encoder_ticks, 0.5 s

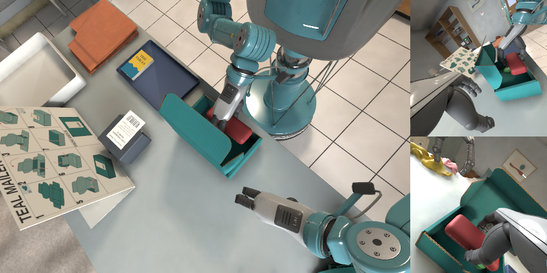R joints 38 0 -52 107 -11 -99 53, 480 15 913, 12 3 -99, 99 -5 12, 46, tips 15 15 124, 21 76 125, 4 76 125. L joints 78 38 -65 60 111 -69 -53, 595 201 970, -6 -20 -98, -39 91 -16, 61, tips 15 -8 124, 21 -85 126, 4 -85 125. Torso joints 311. Base. Camera 633 161 1463, -14 -30 -94, -61 78 -15
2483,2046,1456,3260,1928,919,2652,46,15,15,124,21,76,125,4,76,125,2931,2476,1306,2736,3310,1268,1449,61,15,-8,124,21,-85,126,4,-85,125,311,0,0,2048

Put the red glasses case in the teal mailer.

2507,2029,1447,3214,1933,932,2676,31,17,42,118,21,58,121,4,65,122,2931,2476,1307,2737,3311,1268,1449,62,16,-8,125,21,-85,126,4,-85,125,311,0,0,2048
